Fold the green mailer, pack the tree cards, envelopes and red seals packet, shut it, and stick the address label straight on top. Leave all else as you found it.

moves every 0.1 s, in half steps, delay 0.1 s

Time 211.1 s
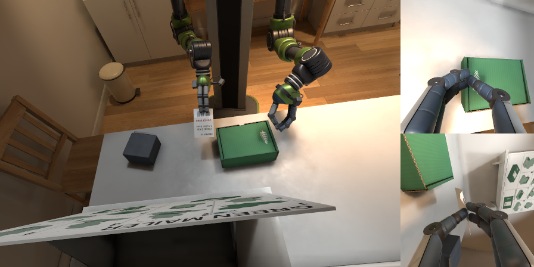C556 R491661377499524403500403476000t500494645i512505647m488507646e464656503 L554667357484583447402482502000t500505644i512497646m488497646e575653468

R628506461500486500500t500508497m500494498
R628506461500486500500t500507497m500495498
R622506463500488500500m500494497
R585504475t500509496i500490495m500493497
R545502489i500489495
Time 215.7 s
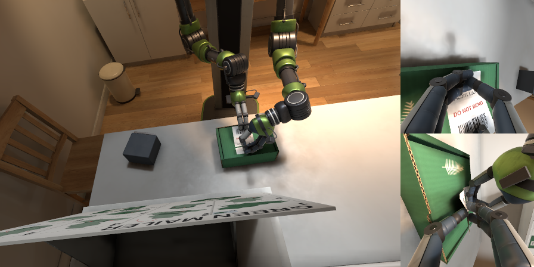C556 R522675365508545411504411455000t500494645i512506647m488507646e477652480 L523681344455584471411454505000t500503642i512502643m488505641e570645445

Rt500498500i500502500m500502500
Rt500497500i500503500m500503500 Lt500475484i500517489
Rt500496500i500504500m500504500 Lm500514492
Rt500492500i500509500m500508500
Rt500489500i500509499m500507500 Lt500474484
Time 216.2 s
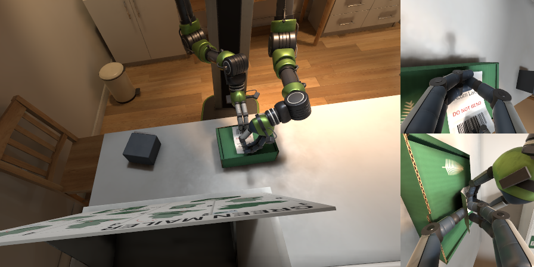C556 R522675365508545411504411455005t500488645i512510647m488511646e477652480 L523681344455584471411454505000t500503642i512502643m488505641e570645446

Rt500490500m500506500
Rt500492500
hold
hold
Rt500500501
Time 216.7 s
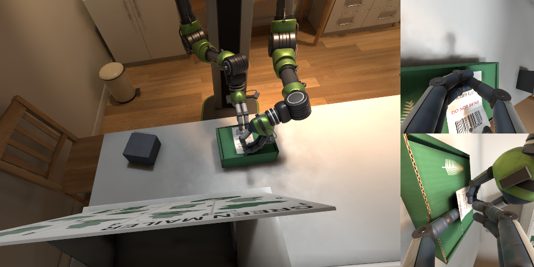C556 R522675365508545411504411455022t500477645i512517646m488517646e477652480 L523681344454584471411454505000t500503642i512502643m488505642e570645446

Rt500501500
Rt500502500
Rt500503500
Rt500503500
R498500504t500503500
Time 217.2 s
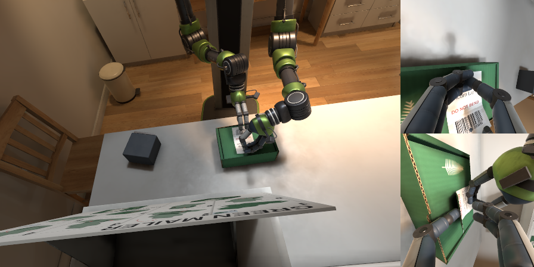C556 R522675365508545411504411455020t500480645i512517646m488517646e477652480 L523681344454584471411454505000t500503642i512502643m488505642e570645446

R498500523
R494500543t500502500
R493498562
R490494570
R475488564t500499500
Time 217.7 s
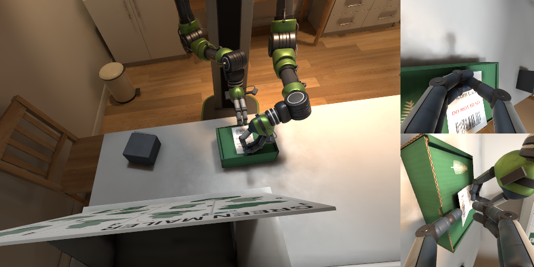C556 R521674374508545411504411455017t500483645i512517646m488517646e473654487 L523681344454584471411454505000t500503642i512502643m488505642e570645446

R450482553t500499500 L502520509
R418478538 L501518517
R392476526 L500514528502500499500
R376476518 L499512537503500500500
R372476516 L497508544
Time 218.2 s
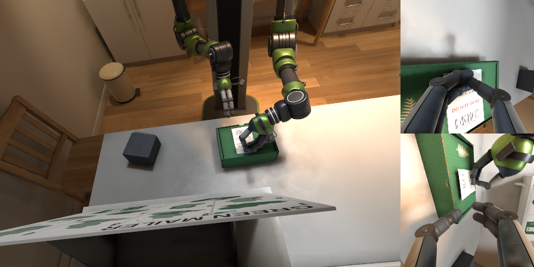C556 R504670382508546411504411455018t500482645i512517646m488517646e466655498 L524681346454584470412453505000t500502642i512502643m488505642e570646448

R369476516 L497508547501502502500m500515491
R376478515 L496506552
R412484512 L497506554
R454490507 L496506555i500517490
L496506555t500478485
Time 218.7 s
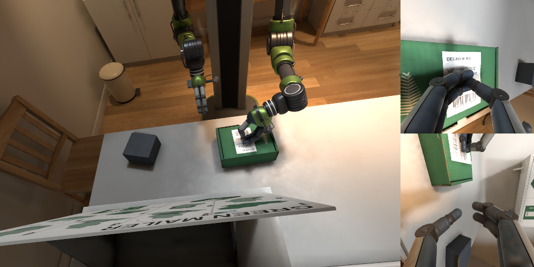C556 R483667384509545411504411455018t500482645i512517646m488517646e463656505 L523681355453583471412453505000t500499641i512503643m488505642e571649455

L496504552501502502500
L496502552
R501500502 L492502548
L475502533
L460500511t500482489i500513493m500510494
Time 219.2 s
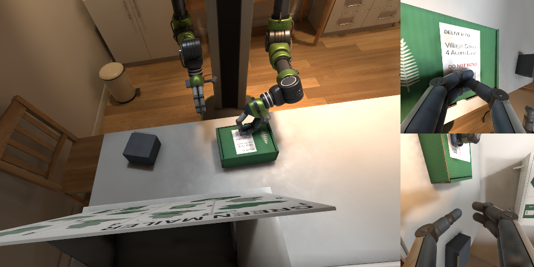C556 R482666384508545411504411455018t500482645i512517646m488517646e463656505 L521682365452583472412452506000t500499641i512503643m488505642e571653466

L461500483t500488493i500508496m500506497
L471500461t500494497i500503499m500501500
L489498445t500500499i500499501m500497502
L500498436t500505502i500495502m500493503
L506498431t500499500i500499500m500497502
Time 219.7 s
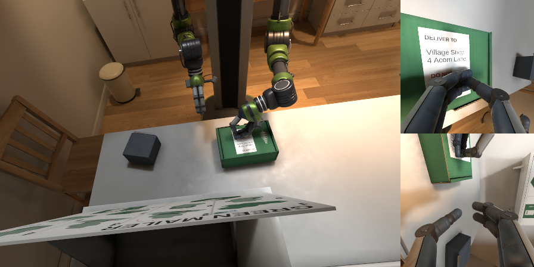C556 R482666384508545411504411455018t500482645i512517646m488517646e463656505 L516681358452583472412452506000t500502642i512500645m488504643e569650458

L507498430t500489494i500507496m500504498
L511498434t500481488i500514492m500511494
L517500442t500479486i500516490m500513492
L533500461t500478485i500517490m500515491
L548500479t500478485i500517490m500515491
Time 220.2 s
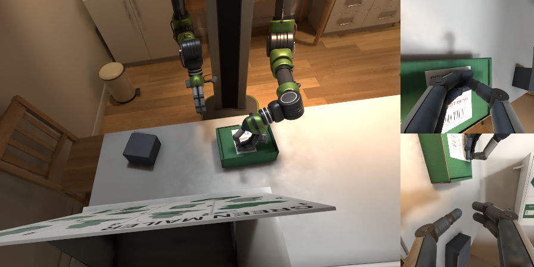C556 R482666384508545411504411455018t500482645i512517646m488517646e463656505 L519681344452583472413452506000t500499641i512502643m488505642e569645445

L560502498i500517490
L562502509
L550502527
L532502543
L515502560t500481487i500514492m500512493
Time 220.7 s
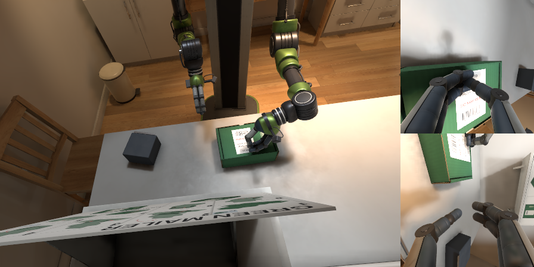C556 R482666384508545411504411455018t500482645i512517646m488517646e463656505 L529681346452583472413452506000t500499641i512503643m488505642e573646448

L503502570t500486491i500510495m500508496
L496504575t500491495i500505498m500503499
L492502576t500497498i500501500m500498501
L492502576t500503501i500496502m500494503
L492500573t500500499i500499500m500497501
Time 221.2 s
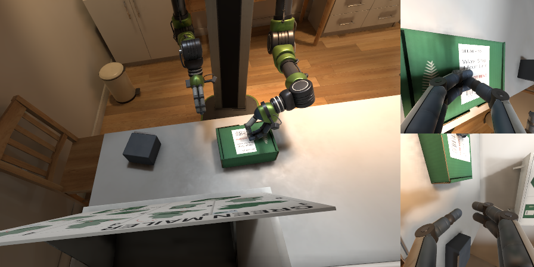C556 R482666384508545411504411455018t500482645i512517646m488517646e463656505 L529682361453583472412452506000t500501642i512501645m488503643e573652462

L497486557502500499500t500488493i500509495m500506497
L503470539500498497500t500479486i500516490m500513492
L506456523501498494500t500477484i500518489m500515491
L509456518
L506466513t500479485
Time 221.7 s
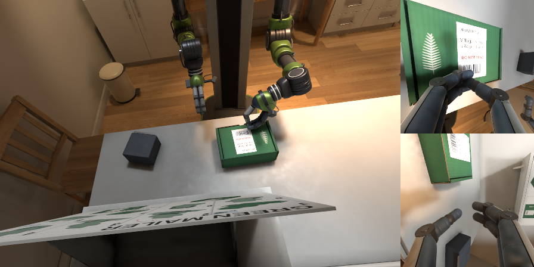C556 R482666384508545411504411455018t500482645i512517646m488517646e463656505 L530676369455585471411454505000t500499641i512503643m488505642e573653469

Lt500479485i500517490m500515491
hold
Lt500481487i500514491m500512493
Lt500486491i500510494m500507496
Lt500492495i500505497m500503499
Rt500491500i500509500m500509500 L518492506495498494500t500496497i500501499m500499500
Rt500483500i500517500m500517500 L548480518487494484500t500514502i500484503m500482504
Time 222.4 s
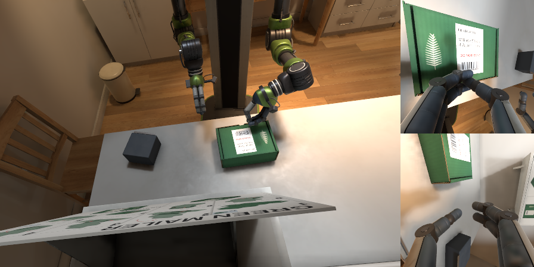C556 R482666384508545411504411455021t500480646i512519646m488519646e463656505 L530674370456585471411455505000t500500641i512501644m488504642e573654470

Rt500481500i500519500m500519500 L578468530478490476500t500528504i500469505m500466506
Ri500514500m500514500 L593460538475488472500t500540504i500464504m500459506
L600458540472486471500i500469502m500466504
L598458539473486470500i500483499m500482499
L600460538473486470500t500506500
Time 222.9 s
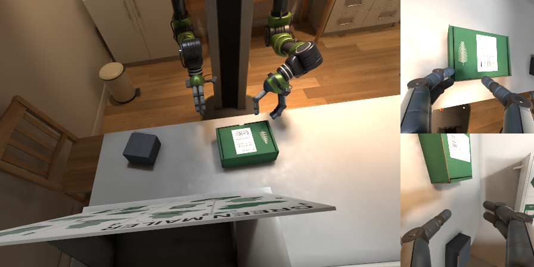C556 R482666384508545411504411455059t500461645i512538646m488537646e463656505 L549666376475585453404473503059t500539645i512463648m488464648e574655482

L599460536473488470500t500501500i500498499m500497499
L582468531479490474500
L550480521
L520490509494496492500m500501500
L504496502t500499500i500501500
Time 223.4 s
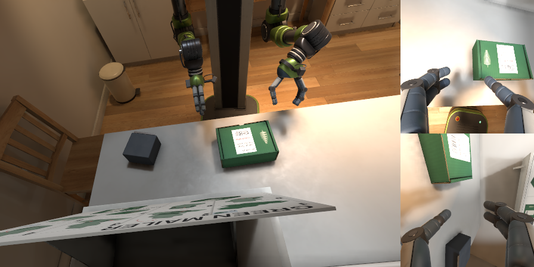C556 R482666384508545411504411455059t500461645i512538646m488538646e463656505 L564660381491580441401488499062t500540645i512461647m488461647e573656491

hold
hold
hold
hold
hold
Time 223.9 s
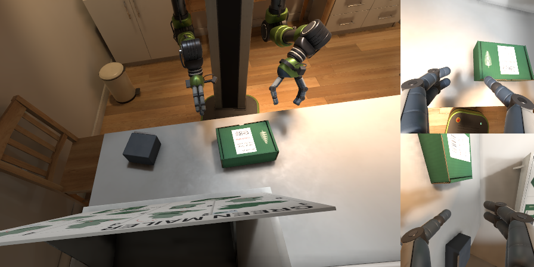C556 R482666384508545411504411455059t500461645i512538646m488538646e463656505 L564660381491580441401489499061t500540645i512462647m488461647e573656491

hold
hold
hold
hold
hold
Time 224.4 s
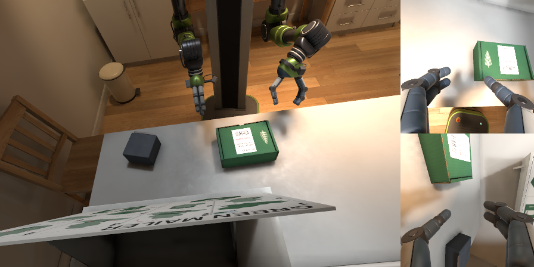C556 R482666384508545411504411455059t500461645i512538646m488538646e463656505 L564660381491580441401489499061t500540645i512462647m488461647e573656491

done
